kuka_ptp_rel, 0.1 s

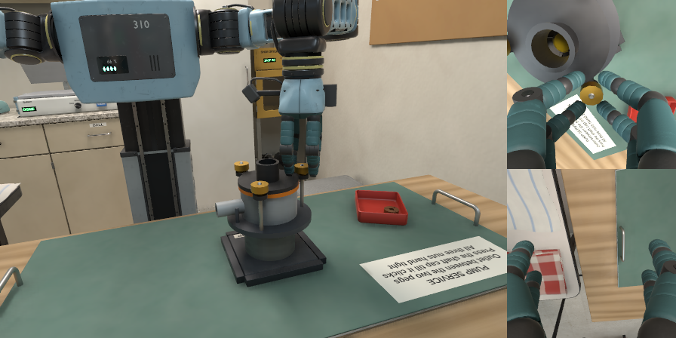R joints 112 54 -103 103 -76 92 138, 471 -234 243, 0 0 -100, 0 100 0, 112, tips 19 -66 131, 19 66 131, -19 66 131, -19 -66 131. L joints 95 60 -97 98 -88 87 -167, 494 300 156, 0 0 -100, -91 41 0, 12, tips 19 14 131, 19 -14 131, -19 -14 131, -19 14 131. Torso joints 744. Base. Camera 966 146 322, -93 15 -33, 17 98 -4

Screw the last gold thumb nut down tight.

L: PTP_REL {A1 0.87, A2 0.02, A3 0.54, A4 0.04, A5 0.58, A6 1.22, A7 0.01}
L: GRIP(23.9)
L: SET_thumb({thumb_x 0.0, thumb_y 9.5, thumb_z 0.2})
L: SET_index({index_x 0.0, index_y -8.8, index_z 0.0})
L: SET_middle({middle_x 0.0, middle_y -8.8, middle_z 0.0})
L: SET_ring({ring_x 0.0, ring_y 8.8, ring_z 0.5})
